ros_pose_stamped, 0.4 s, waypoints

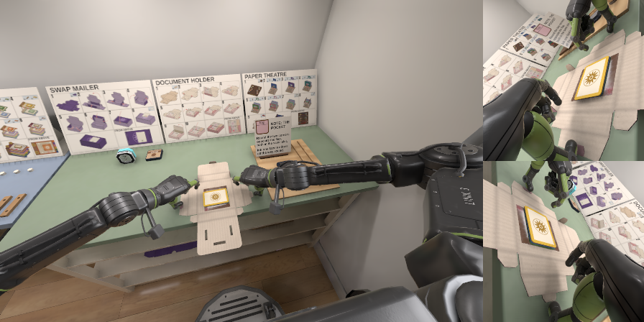R 453 -112 816, 29 11 -95, 56 79 26, 40, tips 16 9 115, 15 85 116, 6 44 75, -10 40 66, -21 39 59. L 465 98 820, 34 -20 -92, -52 77 -36, 39, tips 15 -10 114, 15 -84 116, 6 -44 74, -10 -40 66, -21 -39 60. Base. Head -12 44. Camera 101 -18 1315, 70 -15 -70, -21 -98 0
right_pose: {position: {x: 0.4532, y: -0.1117, z: 0.8160}, orientation: {x: 0.309, y: 0.938, z: 0.100, w: 0.121}}
right_gripper: {position: 0.0399}
right_thumb: {thumb_x: 0.0156, thumb_y: 0.0092, thumb_z: 0.1155}
right_index: {index_x: 0.0149, index_y: 0.0846, index_z: 0.1164}
right_middle: {middle_x: 0.0061, middle_y: 0.0436, middle_z: 0.0747}
right_ring: {ring_x: -0.0100, ring_y: 0.0398, ring_z: 0.0657}
right_little: {little_x: -0.0209, little_y: 0.0393, little_z: 0.0594}
left_pose: {position: {x: 0.4651, y: 0.0984, z: 0.8196}, orientation: {x: -0.303, y: 0.931, z: -0.150, w: 0.134}}
left_gripper: {position: 0.0390}
left_thumb: {thumb_x: 0.0147, thumb_y: -0.0101, thumb_z: 0.1137}
left_index: {index_x: 0.0154, index_y: -0.0843, index_z: 0.1160}
left_middle: {middle_x: 0.0061, middle_y: -0.0437, middle_z: 0.0741}
left_ring: {ring_x: -0.0096, ring_y: -0.0400, ring_z: 0.0658}
left_little: {little_x: -0.0210, little_y: -0.0390, little_z: 0.0596}
base: {forward: 0.0000, left: 0.0000, turn_left: 0.000}
head: {pan: -0.211, tilt: 0.769}

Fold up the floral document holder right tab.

right_pose: {position: {x: 0.4541, y: -0.1198, z: 0.8228}, orientation: {x: 0.310, y: 0.938, z: 0.101, w: 0.122}}
right_gripper: {position: 0.0402}
right_thumb: {thumb_x: 0.0149, thumb_y: 0.0091, thumb_z: 0.1155}
right_index: {index_x: 0.0148, index_y: 0.0847, index_z: 0.1160}
right_middle: {middle_x: 0.0061, middle_y: 0.0436, middle_z: 0.0752}
right_ring: {ring_x: -0.0101, ring_y: 0.0398, ring_z: 0.0657}
right_little: {little_x: -0.0205, little_y: 0.0393, little_z: 0.0596}
left_pose: {position: {x: 0.4646, y: 0.0989, z: 0.8142}, orientation: {x: -0.304, y: 0.931, z: -0.152, w: 0.133}}
left_gripper: {position: 0.0459}
left_thumb: {thumb_x: 0.0166, thumb_y: -0.0036, thumb_z: 0.1147}
left_index: {index_x: 0.0154, index_y: -0.0846, index_z: 0.1165}
left_middle: {middle_x: 0.0060, middle_y: -0.0437, middle_z: 0.0742}
left_ring: {ring_x: -0.0098, ring_y: -0.0395, ring_z: 0.0662}
left_little: {little_x: -0.0216, little_y: -0.0390, little_z: 0.0598}
base: {forward: -0.0001, left: 0.0001, turn_left: 0.000}
